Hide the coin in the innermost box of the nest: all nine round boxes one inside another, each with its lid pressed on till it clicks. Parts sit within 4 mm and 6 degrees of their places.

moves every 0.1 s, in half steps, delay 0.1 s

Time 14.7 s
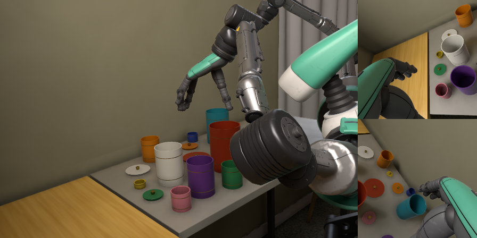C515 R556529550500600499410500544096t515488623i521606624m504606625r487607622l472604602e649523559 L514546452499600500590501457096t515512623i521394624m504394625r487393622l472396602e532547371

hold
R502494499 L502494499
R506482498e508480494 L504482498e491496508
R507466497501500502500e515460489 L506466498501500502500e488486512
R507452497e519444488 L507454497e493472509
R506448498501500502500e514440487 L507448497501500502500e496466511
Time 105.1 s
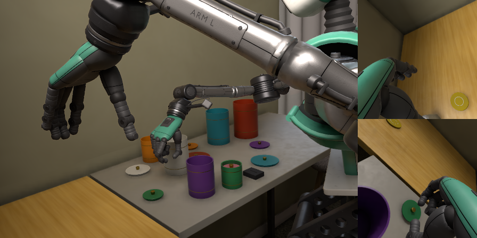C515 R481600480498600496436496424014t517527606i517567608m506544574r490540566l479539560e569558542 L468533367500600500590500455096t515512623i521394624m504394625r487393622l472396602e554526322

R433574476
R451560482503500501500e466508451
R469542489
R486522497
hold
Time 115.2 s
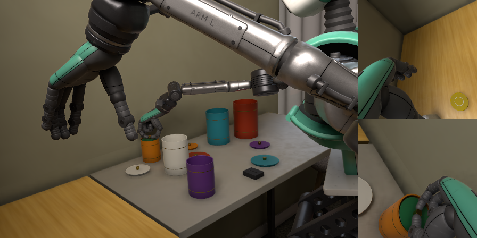C515 R462601554495600503406494535001t518535606i518557608m507545563r490543556l478542551e573551548 L468533367500600500590500455096t515512623i521394624m504394625r487393622l472396602e554526322

R500498500t501511494i503488492
R500496500t500504498i501495498
R500488500t500499500i500501500
R500478500t500499500
R500472500t500498500i500502500
R502472499t500497500i499505500m500499503r500499502l500499501
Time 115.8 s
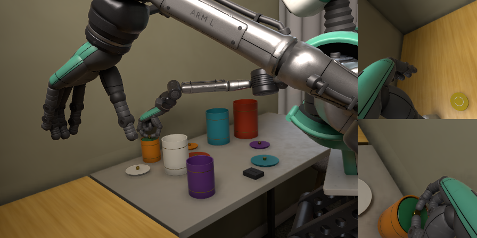C515 R462598554495600503406494535003t517533606i518558608m507545563r490543556l478542551e573550548 L468533367500600500590500455096t515512623i521394624m504394625r487393622l472396602e554526322

R502482499t500499500i499504499m500499507r500496504l501498505
Ri500502499m500498507r500499505l500499504
R500498500m500500506r500499503l501498504
Rm500500504r500501504l501499504
R500498500t500497500i500503500m500500503l501499504
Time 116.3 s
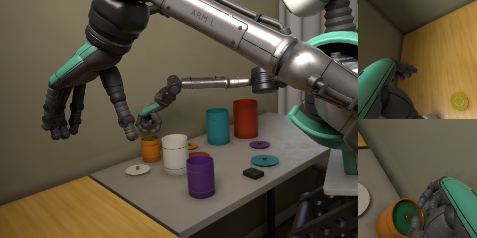C515 R462595554495600503406494535006t517532606i518562608m507543572r490541561l478539556e573549549 L468533367500600500590500455096t515512623i521394624m504394625r487393622l472396602e554526322

R503488501t500494500i499505500r500501503
R509476505r500500502
R527474517500506500500
R550482531500512500500i500501500r500499501
R568498543500518500500r500499501
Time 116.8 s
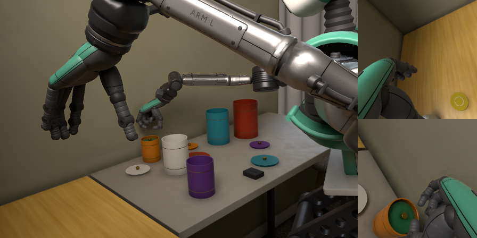C515 R466591556495600503407494537014t517526606i517567608m507543574r490541565l479539559e578548553 L468533367500600500590500455096t515512623i521394624m504394625r487393622l472396602e554526322

R577516552499524498500e566502537
R577534552497528499500
R572544552497530499500
R570554546497530499500
R567558545497532499500
